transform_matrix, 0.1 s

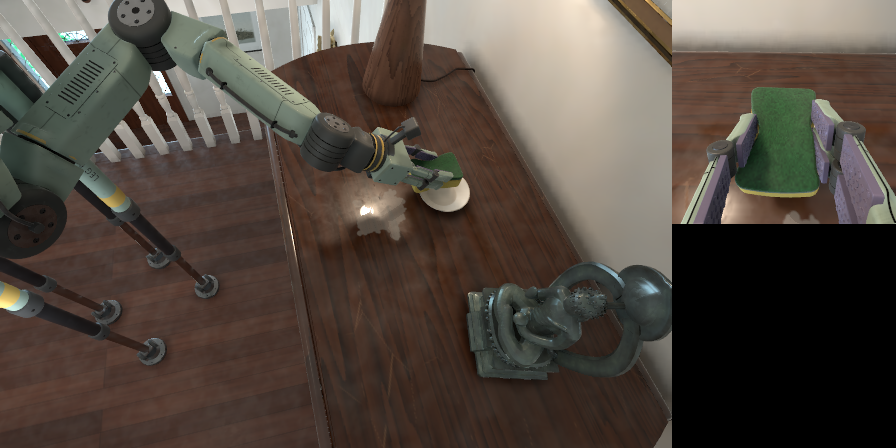R 714 500 861, 60 61 -51, 71 -70 0, 47. Camera 771 38 1422, -24 40 -89, 84 54 2
matrix: 0.356 0.713 0.604 0.714 0.365 -0.701 0.613 0.500 0.860 0.002 -0.510 0.861; gripper: 0.047

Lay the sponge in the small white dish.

matrix: 0.348 0.701 0.623 0.744 0.341 -0.714 0.612 0.515 0.873 -0.001 -0.487 0.843; gripper: 0.045
